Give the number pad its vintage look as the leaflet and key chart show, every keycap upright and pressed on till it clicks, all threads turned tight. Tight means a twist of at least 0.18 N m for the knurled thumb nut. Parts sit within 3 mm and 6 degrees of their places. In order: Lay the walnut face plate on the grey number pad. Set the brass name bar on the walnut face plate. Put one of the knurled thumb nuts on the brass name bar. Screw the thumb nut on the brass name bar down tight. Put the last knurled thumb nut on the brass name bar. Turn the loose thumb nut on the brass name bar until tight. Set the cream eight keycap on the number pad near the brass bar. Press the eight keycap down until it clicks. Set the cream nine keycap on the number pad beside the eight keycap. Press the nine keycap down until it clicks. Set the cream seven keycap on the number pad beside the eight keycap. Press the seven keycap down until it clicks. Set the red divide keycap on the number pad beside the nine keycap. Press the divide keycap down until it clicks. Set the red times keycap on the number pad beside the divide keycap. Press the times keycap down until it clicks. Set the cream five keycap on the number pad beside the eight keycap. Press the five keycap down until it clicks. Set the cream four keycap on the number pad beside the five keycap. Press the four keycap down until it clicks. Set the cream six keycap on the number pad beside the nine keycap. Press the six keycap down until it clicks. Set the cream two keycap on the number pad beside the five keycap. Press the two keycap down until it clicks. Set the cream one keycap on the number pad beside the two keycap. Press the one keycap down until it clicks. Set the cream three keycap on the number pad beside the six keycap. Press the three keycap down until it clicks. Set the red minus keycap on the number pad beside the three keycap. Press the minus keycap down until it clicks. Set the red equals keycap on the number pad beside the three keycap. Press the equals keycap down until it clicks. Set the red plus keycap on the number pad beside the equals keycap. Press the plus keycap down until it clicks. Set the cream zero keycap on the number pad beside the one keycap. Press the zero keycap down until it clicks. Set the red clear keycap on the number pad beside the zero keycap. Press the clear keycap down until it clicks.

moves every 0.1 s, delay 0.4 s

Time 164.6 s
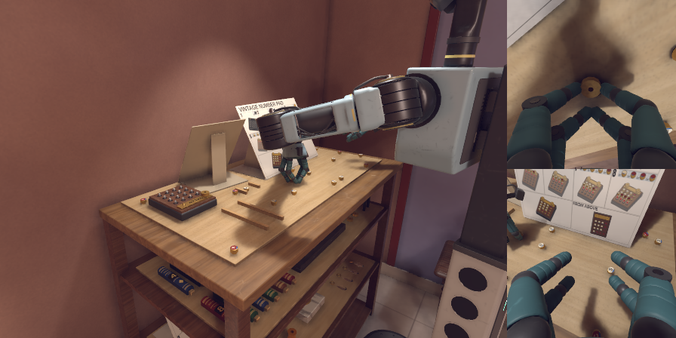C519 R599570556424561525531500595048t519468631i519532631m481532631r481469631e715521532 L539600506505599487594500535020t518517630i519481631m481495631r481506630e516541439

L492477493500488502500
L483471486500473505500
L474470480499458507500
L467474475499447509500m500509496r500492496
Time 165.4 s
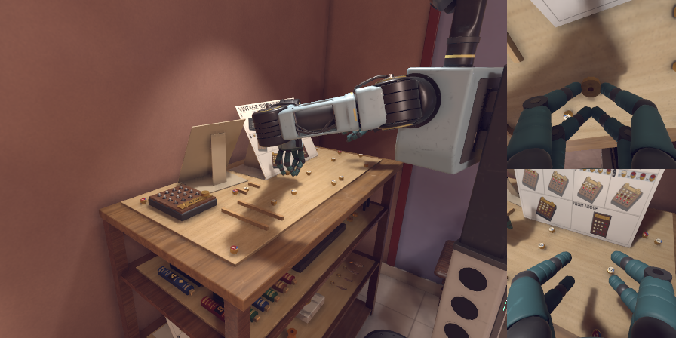C519 R599570556424561525531500595048t519468631i519532631m481532631r481469631e715521532 L533591502504599488578505563021t518518631i519481631m481494631r481506631e513538435

L461494470500438509500t500488495i500520492m500517490r500483490
L460495470501438509500
L460496470501438509500
L459496470501438509500r500483491
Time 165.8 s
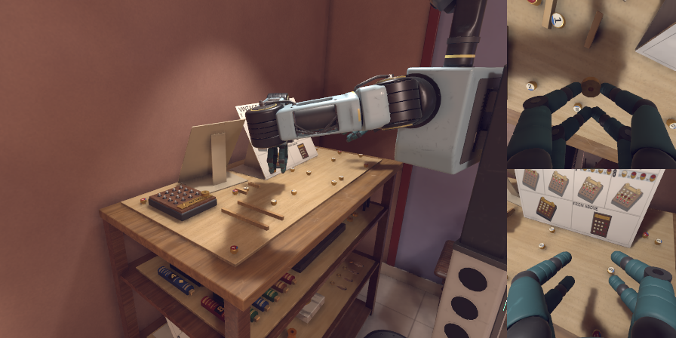C519 R599570556424561525531500595048t519468631i519532631m481532631r481469631e715521532 L521586493502599489519510598020t518517631i519481631m481495630r481506630e509535424

L459497470501438509500
L459498470502438509500
L459498469503438509500
L459498469503438508500
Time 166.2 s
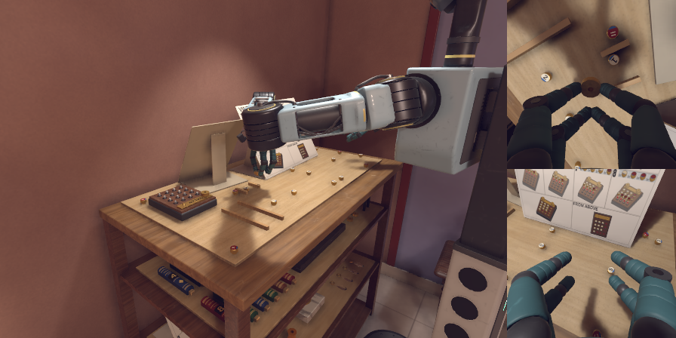C519 R599570556424561525531500595048t519468631i519532631m481532631r481469631e715521532 L507584483499600491450508587019t518517630i519481631m481495630r481506630e507534413

L458498468504438508500
L458499468504437508500
L457499468505437508500
L458499468505438508500
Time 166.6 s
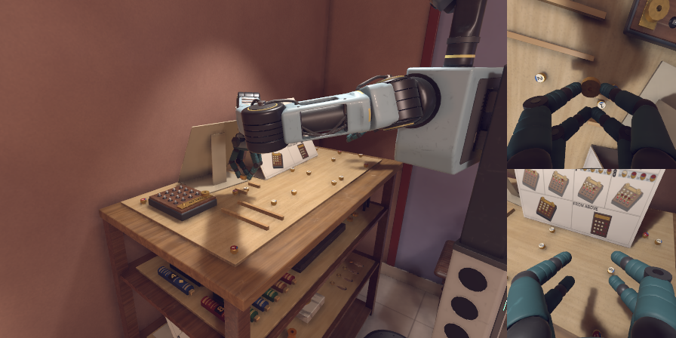C519 R599570556424561525531500595048t519468631i519532631m481532631r481469631e715521532 L493584474496600491406499534019t518517630i519481631m481495630r481506630e507532404

L457498468505438507500
L457498468506438507500e502493488
L457499467506438507500
L457500467507438507500
